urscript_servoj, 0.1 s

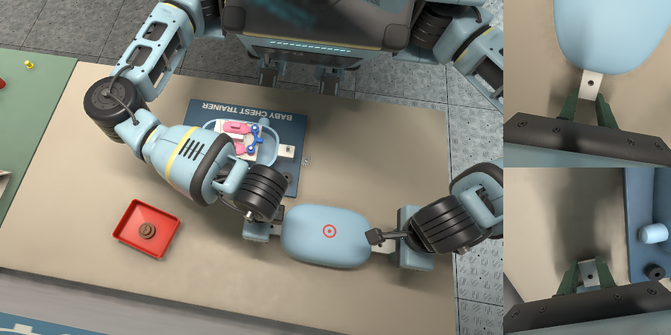R joints 125 19 -86 91 90 -94 -18, 531 -48 30, 1 -1 -100, -100 1 -1, 31. L joints 124 46 -86 101 91 -94 -36, 534 238 28, 0 0 -100, -100 1 0, 31. Torso joints 297. Base. Camera 692 -25 741, -37 -8 -92, -17 99 -2
servoj([2.1773, 0.3230, -1.5069, 1.5818, 1.5738, -1.6436, -0.3059]) # right
rq_move(183) # right
servoj([2.1639, 0.8067, -1.4930, 1.7684, 1.5823, -1.6470, -0.6225]) # left
rq_move(183) # left
set_torso([0.297])
set_base([0.000, 0.000, 0.0000])

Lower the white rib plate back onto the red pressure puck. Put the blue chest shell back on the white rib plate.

servoj([2.2540, 0.3213, -1.4765, 1.5675, 1.6468, -1.6948, -0.3102]) # right
rq_move(192) # right
servoj([2.2476, 0.7967, -1.4734, 1.7516, 1.6515, -1.7174, -0.6214]) # left
rq_move(192) # left
set_base([0.000, 0.000, 0.0001])
